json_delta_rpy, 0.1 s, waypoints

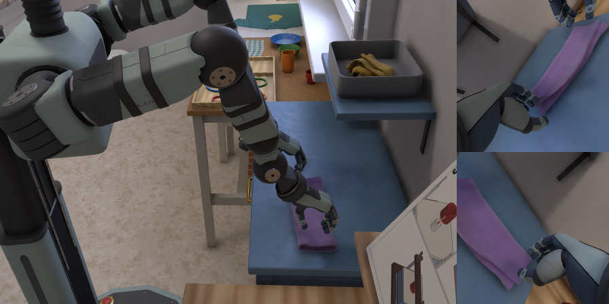R 547 -134 840, 1 -1 -100, 100 -4 1, 30, tips 12 18 104, 18 60 105, 4 61 105, -11 61 102. L 528 79 831, 4 -1 -100, -96 26 -4, 30, tips 13 -18 105, 18 -60 105, 4 -61 105, -11 -61 102. Base. Camera 337 -849 1537, 3 83 -56, 100 -8 -6

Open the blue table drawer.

{"right": {"position": {"x": -0.6, "y": 0.4, "z": 0.2}, "rotation": {"roll": -0.1, "pitch": 0.1, "yaw": -0.3}, "grip": 0.39, "thumb": {"thumb_x": 0.1, "thumb_y": -1.7, "thumb_z": 0.0}, "index": {"index_x": 0.0, "index_y": 1.6, "index_z": 0.0}, "middle": {"middle_x": 0.0, "middle_y": 1.5, "middle_z": 0.0}, "ring": {"ring_x": 0.0, "ring_y": 1.5, "ring_z": 0.0}}, "left": {"position": {"x": 1.9, "y": -1.2, "z": 0.6}, "grip": 0.38, "thumb": {"thumb_x": 0.0, "thumb_y": 1.2, "thumb_z": 0.0}, "index": {"index_x": 0.0, "index_y": -0.6, "index_z": 0.0}, "middle": {"middle_x": 0.0, "middle_y": -0.7, "middle_z": -0.1}, "ring": {"ring_x": 0.1, "ring_y": 0.9, "ring_z": -0.3}}, "base": {"forward": 0.0, "left": 0.1, "turn_left": 0.0}}
